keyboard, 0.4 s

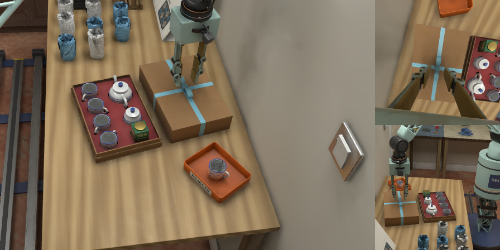R 99 946 1048, -1 100 -1, -92 -1 -39, 46. Camera 1067, 8 74 66, 99 -11 0

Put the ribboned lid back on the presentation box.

> f4 x15
